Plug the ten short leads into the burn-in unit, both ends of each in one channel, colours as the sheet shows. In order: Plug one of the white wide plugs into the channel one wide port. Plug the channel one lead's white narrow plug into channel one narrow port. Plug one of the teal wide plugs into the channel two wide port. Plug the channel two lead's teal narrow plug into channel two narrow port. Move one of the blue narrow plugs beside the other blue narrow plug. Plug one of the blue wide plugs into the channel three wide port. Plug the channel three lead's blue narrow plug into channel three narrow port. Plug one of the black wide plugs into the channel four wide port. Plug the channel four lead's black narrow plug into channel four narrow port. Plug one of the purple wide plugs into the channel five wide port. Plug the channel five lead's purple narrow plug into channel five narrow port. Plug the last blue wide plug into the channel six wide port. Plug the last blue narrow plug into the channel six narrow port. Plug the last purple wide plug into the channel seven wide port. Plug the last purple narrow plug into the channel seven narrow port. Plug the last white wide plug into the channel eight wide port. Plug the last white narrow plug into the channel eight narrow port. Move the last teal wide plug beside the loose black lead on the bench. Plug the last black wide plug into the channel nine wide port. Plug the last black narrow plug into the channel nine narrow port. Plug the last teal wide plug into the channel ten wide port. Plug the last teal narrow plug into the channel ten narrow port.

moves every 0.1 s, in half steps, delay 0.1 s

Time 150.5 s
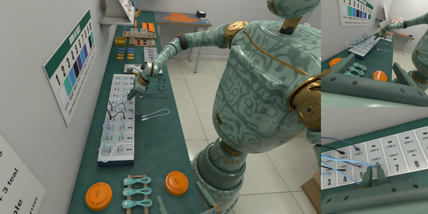C542 R462657440447584497491498600014e536593495 L524624301463521591593500538110e614611267

R407506499500498498500
R438512498
R463512498
R483508498
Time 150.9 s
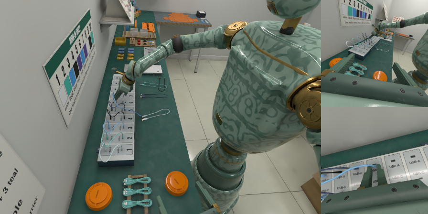C542 R448660441448585497490498599014e530594487 L524624301463521591593500538110e614611267

hold
R500498498
hold
hold
